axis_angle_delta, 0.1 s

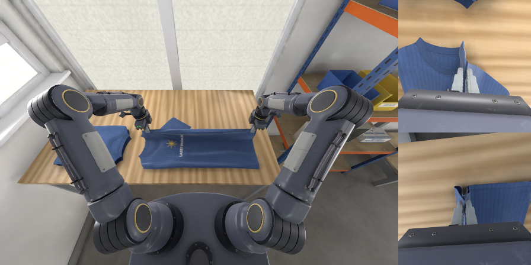R 536 -316 91, 0 1 -100, -100 0 0, 4. L 536 304 91, 0 0 -100, 100 0 0, 6. Base. Head 0 54. Camera 47 0 754, 58 0 -82, 0 -100 0

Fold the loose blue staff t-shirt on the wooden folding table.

right position: -1.2 0.0 1.4; rotation: -0.35 0.89 -0.28 0.1; gripper: 0.2
left position: -1.1 0.0 1.4; rotation: 0.25 0.93 -0.28 0.1; gripper: 0.4
base: 0.0 0.0 0.0
head: -0.1 0.0
